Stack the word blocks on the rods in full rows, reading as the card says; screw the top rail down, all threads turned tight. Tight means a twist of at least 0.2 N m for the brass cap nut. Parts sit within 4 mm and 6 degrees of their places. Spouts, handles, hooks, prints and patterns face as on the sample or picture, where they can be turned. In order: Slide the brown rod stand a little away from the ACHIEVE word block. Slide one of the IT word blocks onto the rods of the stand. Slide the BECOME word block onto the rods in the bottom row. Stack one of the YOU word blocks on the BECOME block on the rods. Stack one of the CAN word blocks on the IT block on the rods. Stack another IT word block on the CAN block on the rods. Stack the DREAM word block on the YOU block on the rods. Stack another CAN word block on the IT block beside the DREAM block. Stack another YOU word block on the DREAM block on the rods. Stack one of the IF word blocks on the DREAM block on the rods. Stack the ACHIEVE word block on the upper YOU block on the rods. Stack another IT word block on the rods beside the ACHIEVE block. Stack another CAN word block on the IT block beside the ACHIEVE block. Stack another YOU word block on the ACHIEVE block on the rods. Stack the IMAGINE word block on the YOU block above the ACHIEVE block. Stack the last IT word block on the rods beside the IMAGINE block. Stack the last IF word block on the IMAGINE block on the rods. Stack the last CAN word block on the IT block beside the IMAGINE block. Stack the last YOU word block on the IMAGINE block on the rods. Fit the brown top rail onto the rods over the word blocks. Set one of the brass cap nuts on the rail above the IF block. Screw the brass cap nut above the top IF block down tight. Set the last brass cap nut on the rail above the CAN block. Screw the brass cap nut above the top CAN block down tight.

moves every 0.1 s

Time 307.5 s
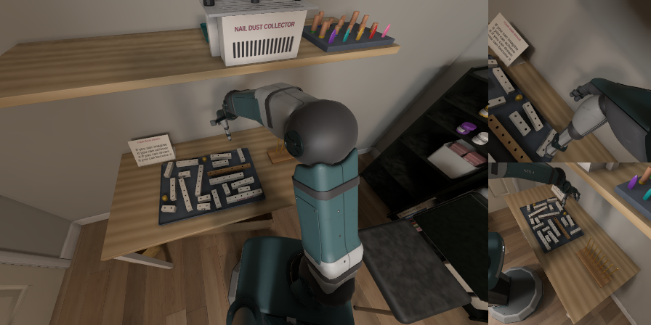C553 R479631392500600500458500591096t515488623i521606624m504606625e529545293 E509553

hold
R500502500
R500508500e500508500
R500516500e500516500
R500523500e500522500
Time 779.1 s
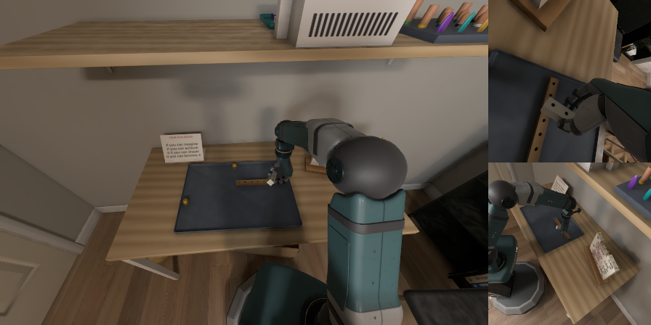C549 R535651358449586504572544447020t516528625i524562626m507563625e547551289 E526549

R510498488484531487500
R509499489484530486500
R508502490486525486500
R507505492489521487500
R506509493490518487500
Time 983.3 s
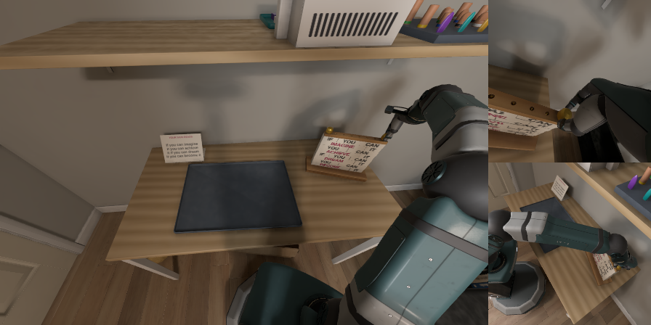C549 R647608378500600500558500582011t515528625i515565625m507543566e582551280 E526549

Rt501508498m500501499
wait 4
Rt500503499i500497499m500500501
Rt500496500i500504500m500500502
Rt498496500i502505500m500500503
Rt493498500i507503500m500500503
Rt487502500i512498500m500500503
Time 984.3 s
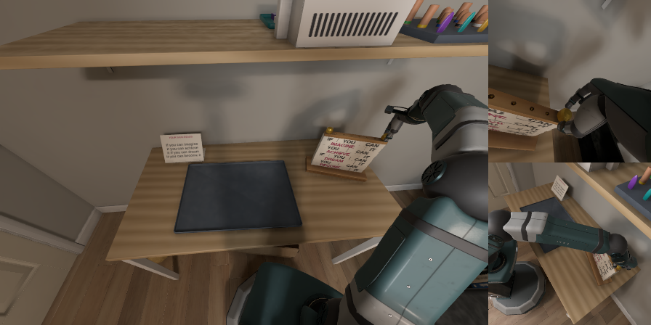C549 R647608378500600500558500582017t511525624i520569625m507544568e582551280 E526549

Rt485506500i514493500
Rt490508500i510492500m500500502
Rt497508500i503492500
Rt504509500i496492499
Rt507509499i494491498m500500501
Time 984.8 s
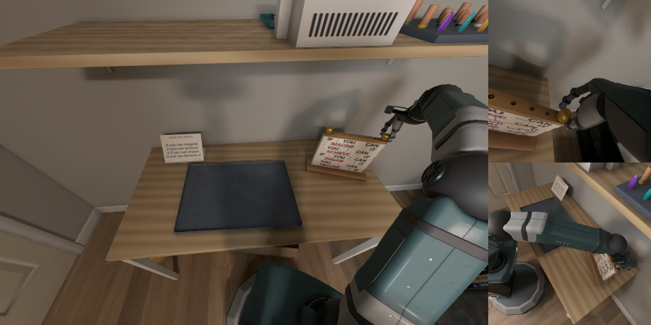C549 R647608378500600500558500582002t501535625i529559625m507544570e582551280 E526549

Rt508505500i496495499
Ri496496498
Rt508503499i496496498
Rt509503499i495497498
Rt510503499i493496498m500500501
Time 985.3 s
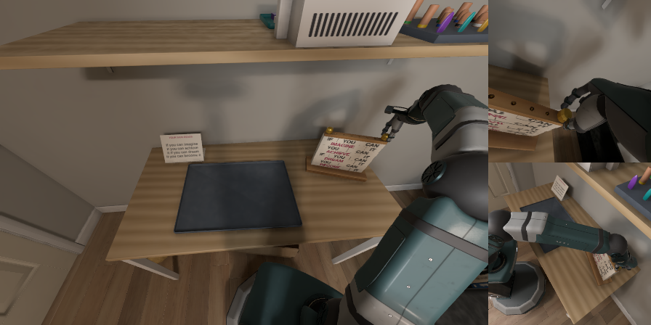C549 R647608378500600500558500582006t504532624i525561625m507544571e582551280 E526549

Rt511504499i493496498
Rt511505498i493495498
Rt511507498i495494498
hold
Rt505499500i498502500
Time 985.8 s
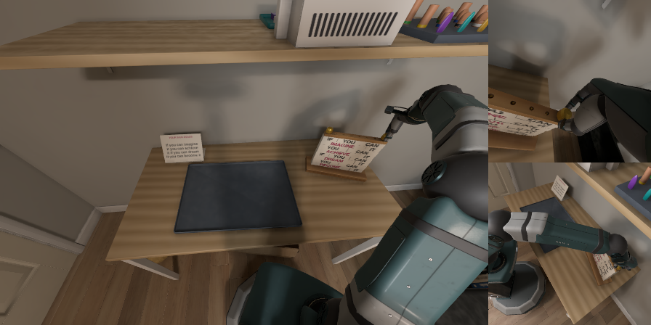C549 R647608378500600500558500582011t514529625i516564625m507544572e582551280 E526549

Rt504496500i499505500
Rt503496500i499505500
Rt496497500i503503500
Rt488501500i510499500
Rt484505500i515495500
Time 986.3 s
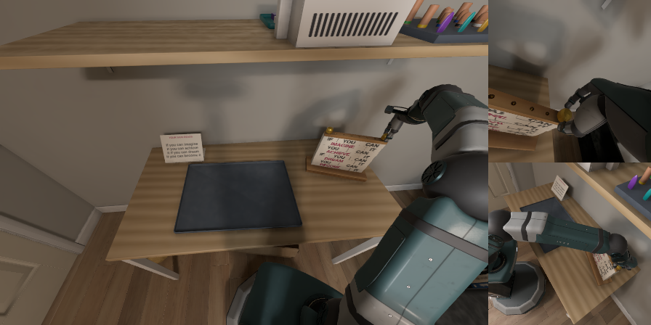C549 R647608378500600500558500582017t509525625i522569625m507544572e582551280 E526549

Rt486508500i514493500
Rt493508499i506492499
Rt501509499i499491499
Rt507510499i495491498
Rt508506500i495494499
